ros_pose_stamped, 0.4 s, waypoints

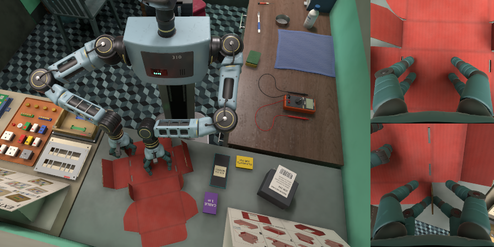R 368 -208 857, 14 3 -99, 24 -97 0, 50, tips 19 -33 131, 19 33 131, -19 7 130, -19 -7 130. L 433 -50 827, 44 14 -88, 28 -96 -2, 69, tips 19 43 131, 19 -42 131, -19 -42 131, -19 43 131. Base. Camera 748 104 1834, -47 -4 -88, -3 100 -3
right_pose: {position: {x: 0.3678, y: -0.2084, z: 0.8567}, orientation: {x: -0.990, y: -0.122, z: -0.072, w: 0.007}}
right_gripper: {position: 0.0498}
right_thumb: {thumb_x: 0.0186, thumb_y: -0.0332, thumb_z: 0.1310}
right_index: {index_x: 0.0186, index_y: 0.0328, index_z: 0.1308}
right_middle: {middle_x: -0.0186, middle_y: 0.0066, middle_z: 0.1303}
right_ring: {ring_x: -0.0186, ring_y: -0.0074, ring_z: 0.1302}
left_pose: {position: {x: 0.4329, y: -0.0501, z: 0.8268}, orientation: {x: -0.962, y: -0.134, z: -0.236, w: 0.042}}
left_gripper: {position: 0.0691}
left_thumb: {thumb_x: 0.0186, thumb_y: 0.0430, thumb_z: 0.1312}
left_index: {index_x: 0.0186, index_y: -0.0423, index_z: 0.1313}
left_middle: {middle_x: -0.0186, middle_y: -0.0424, middle_z: 0.1312}
left_ring: {ring_x: -0.0186, ring_y: 0.0425, ring_z: 0.1312}
base: {forward: 0.0000, left: 0.0000, turn_left: 0.000}

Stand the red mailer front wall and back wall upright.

right_pose: {position: {x: 0.3803, y: -0.2061, z: 0.8644}, orientation: {x: -0.990, y: -0.122, z: -0.071, w: 0.007}}
right_gripper: {position: 0.0500}
right_thumb: {thumb_x: 0.0186, thumb_y: -0.0330, thumb_z: 0.1310}
right_index: {index_x: 0.0186, index_y: 0.0329, index_z: 0.1307}
right_middle: {middle_x: -0.0186, middle_y: -0.0090, middle_z: 0.1223}
right_ring: {ring_x: -0.0186, ring_y: 0.0086, ring_z: 0.1222}
left_pose: {position: {x: 0.4325, y: -0.0491, z: 0.8151}, orientation: {x: -0.962, y: -0.126, z: -0.234, w: 0.064}}
left_index: {index_x: 0.0186, index_y: -0.0422, index_z: 0.1312}
left_middle: {middle_x: -0.0186, middle_y: -0.0428, middle_z: 0.1312}
left_ring: {ring_x: -0.0186, ring_y: 0.0475, ring_z: 0.1320}
base: {forward: 0.0001, left: 0.0000, turn_left: 0.000}
